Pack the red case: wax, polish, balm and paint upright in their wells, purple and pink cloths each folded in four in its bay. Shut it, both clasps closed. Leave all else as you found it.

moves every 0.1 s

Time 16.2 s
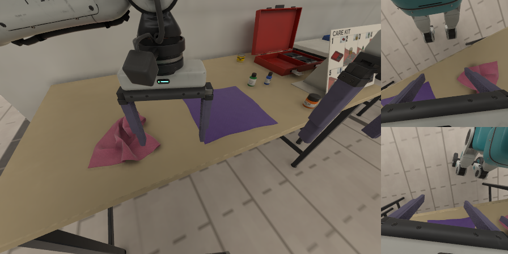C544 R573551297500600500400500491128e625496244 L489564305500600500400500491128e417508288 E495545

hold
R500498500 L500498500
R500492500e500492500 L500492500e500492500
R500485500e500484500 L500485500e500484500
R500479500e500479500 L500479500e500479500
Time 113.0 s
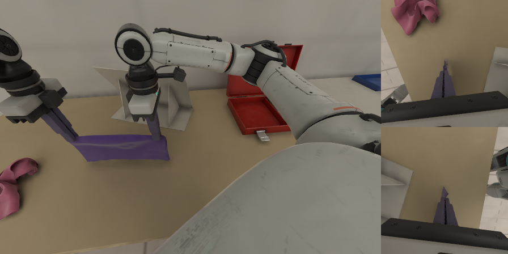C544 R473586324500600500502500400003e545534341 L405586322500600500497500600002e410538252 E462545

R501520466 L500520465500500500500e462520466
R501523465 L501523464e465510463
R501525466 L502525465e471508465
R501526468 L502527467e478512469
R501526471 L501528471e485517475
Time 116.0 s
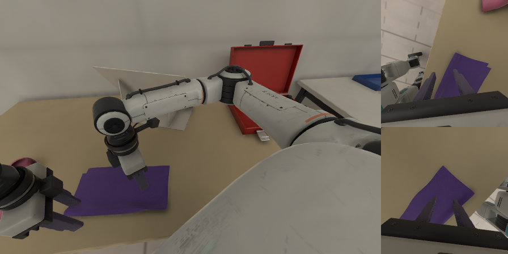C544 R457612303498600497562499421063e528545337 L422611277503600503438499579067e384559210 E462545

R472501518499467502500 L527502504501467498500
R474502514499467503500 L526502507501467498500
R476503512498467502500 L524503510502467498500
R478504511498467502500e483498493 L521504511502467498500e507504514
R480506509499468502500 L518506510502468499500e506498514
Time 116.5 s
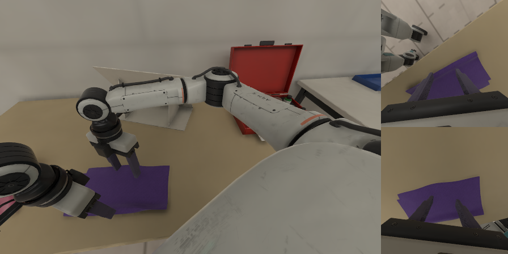C544 R444613311498600491596499473072e519545334 L436613281502600508404500527071e389564218 E462545

R484508509499471501500 L515507510502471499500e507501513
R489512506499478501500 L512511508502478499500
R493515504499486501500 L507515505501486500500
R496513502500493501500 L503513503500493500500
R499510501 L501510501
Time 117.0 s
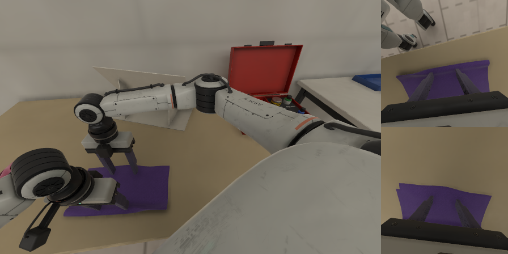C544 R439620313500599489600500503072e513548330 L440619285499599510400500497071e392567222 E462545

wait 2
R500500500
hold
L500501500
R500502503500499500500 L500503502500499500500
R499505505500498500500 L501505505500498500500
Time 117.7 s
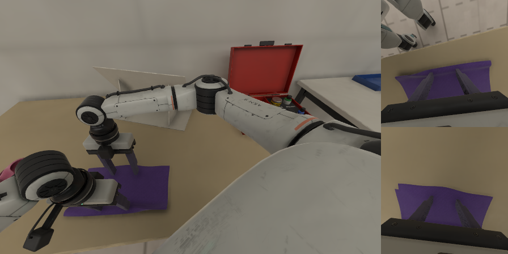C544 R439621314500599489600500503072e514549330 L440621285500599510400500496071e393568222 E462545

R499508506500498500500 L501508506500498500500
R499509505500498500500 L501510505500498500500
R500508502 L501508503
R500505500 L500505501
R500503500
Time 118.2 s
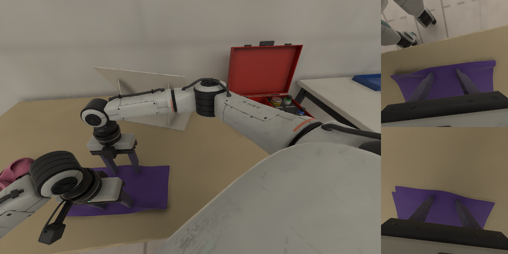C544 R439624316500599489600500506071e513551330 L441624287499599510400500494071e394569223 E462545

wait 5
R500504500500500500490 L500503500500500500490
R500504501500500500490 L500503499500500500490
R500504501500500500490 L500503499500500500490
hold
R500503500499500500490 L499503500500500500490
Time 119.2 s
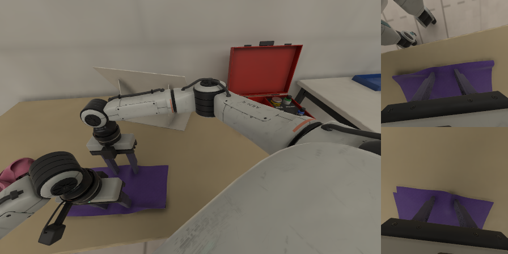C544 R439624316500600490600500506062e513551330 L441624287499599510400500494062e394569223 E462545

R500503500499500500490 L499503500500500500490
R500504500500500500490 L499503500500500500490
L499503500500500500490
R500503499500500500490 L499503500500500500490
R500503499499500500490 L499503499499500500490
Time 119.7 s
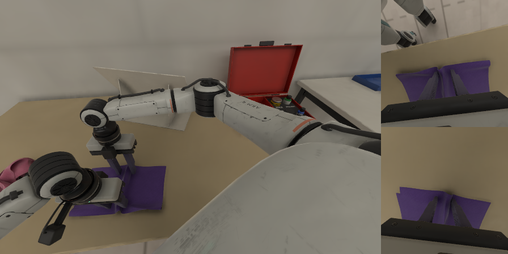C544 R439624316500600490600500506042e513551330 L441624287499599511400500494039e394569223 E462545

R500504500499500500490 L499503499499500500490
R501504500500500500490 L500503499500500500490
R501504500500500500490 L500503500500500500490
R500503500499500500490 L499503500500500500490
R500503500499501500490 L499503499500500500490
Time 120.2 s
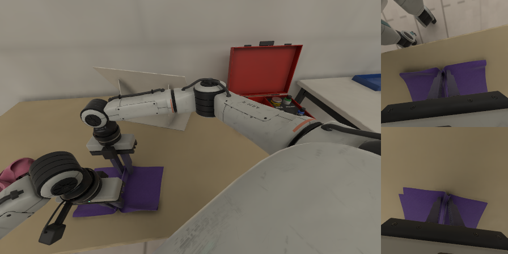C544 R439624316500599490600500507023e513551330 L441624287499599511400500494014e394569223 E462545

R500504500500501499490 L499503499499500500493
R500504500500500499493 L499503499499500500495
R500503500500500500493
hold
hold
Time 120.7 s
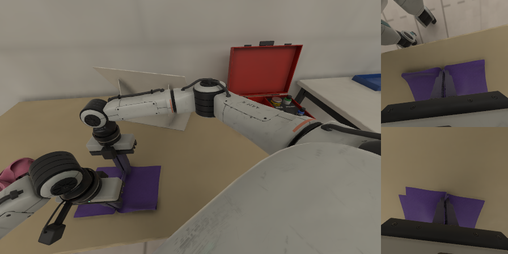C544 R439624315501599490600500506004e513551330 L441624287500599511400500494005e394569223 E462545

hold
R500502500 L499502499500500500490
R500500500 L499500499
R500497500 L500497500
R500489500 L500489500
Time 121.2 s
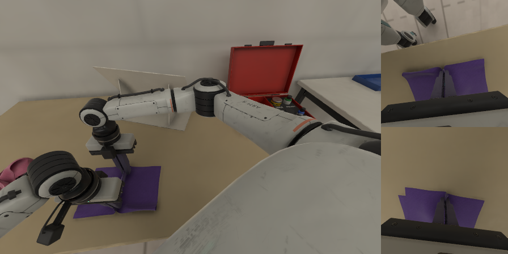C544 R439623315501599490600500506004e513550330 L441623287500599511400500494004e394569223 E462545

R500479500 L500479500
R500469500 L500469500
R500461500e500478503 L500462500e495475510
R500456500 L500457500e491459511
R500455500 L500455500e490447510
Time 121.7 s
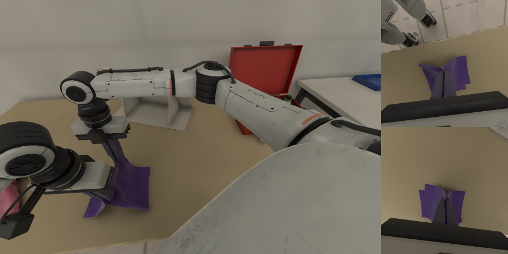C544 R439603315500599490600500506004e513541331 L441603287499599511400500494004e391557227 E462545

R500454500 L500454500e493451507
R500454500 L500454499e498459506
R500457500 L500457499e499462503
R500462500e498487497 L500462500e500464501
R500472500e497485497 L500472500e501470499
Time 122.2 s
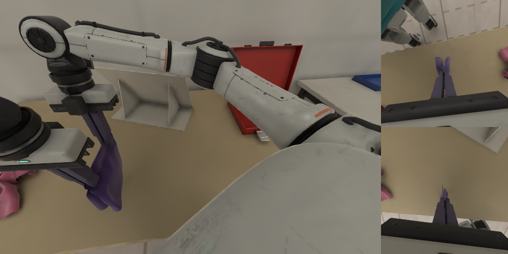C544 R439580315500599490600500506004e512530330 L441580287499599511400500494004e389533229 E462545

R500484500 L500483500e501482499
R500491501 L499492500
L500498500
hold
hold
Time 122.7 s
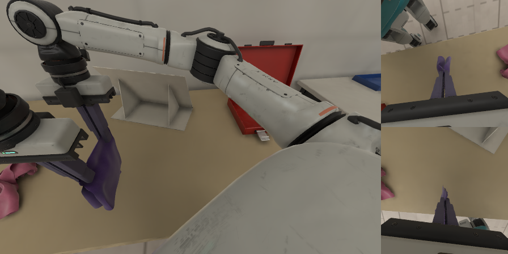C544 R439576315501599490600500506004e511526330 L441576287500599511400500494004e389528229 E462545

hold
hold
hold
hold
hold
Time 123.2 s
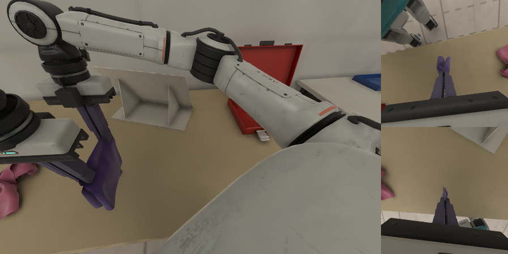C544 R439577315501599490600500506004e511526330 L441577287500599511400500494004e389528229 E462545

hold
hold
hold
hold
hold
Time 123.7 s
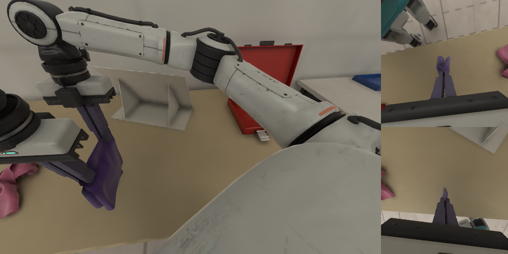C544 R439577315501599490600500506004e511526330 L441577287500599511400500494004e389528229 E462545

hold
hold
hold
hold
hold
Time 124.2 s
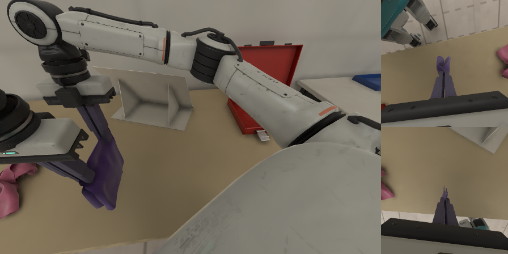C544 R439577315501599490600500506004e511526330 L441577287500599511400500494004e389528229 E462545

hold
hold
hold
hold
hold
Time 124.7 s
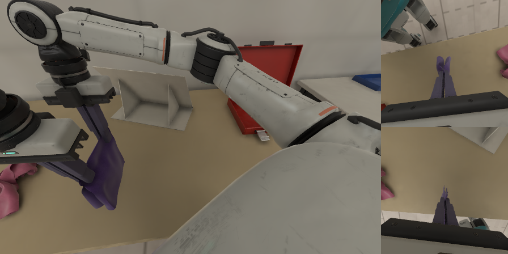C544 R439577315501599490600500506004e511526330 L441577287500599511400500494004e389528229 E462545

B497500497
B489500488
B477500476
L502499499 B466501465
B457502455
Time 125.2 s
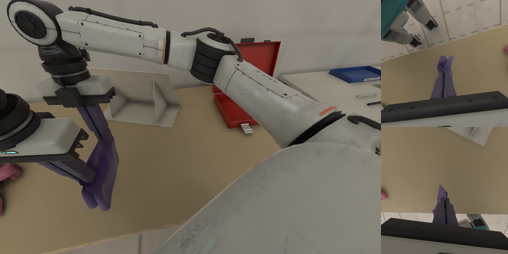C544 R439577315501599489600500506004e508526331 L441577287500599510400500494004e388528228 E462545

R501499500 L501499500 B449503447
B443503440
B439503435
B436504432
B435504432
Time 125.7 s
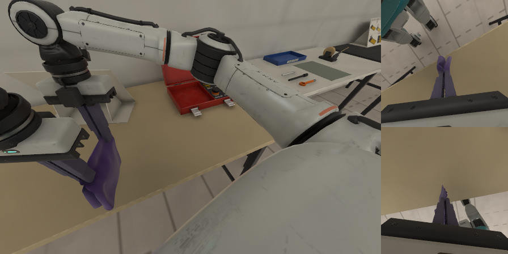C544 R439577315500599489600500506004e506526332 L441577287499599510400500494004e387528228 E462545

R500500499 L500500499 B437504434
B441504437
B446504442
B453503450
B461501459
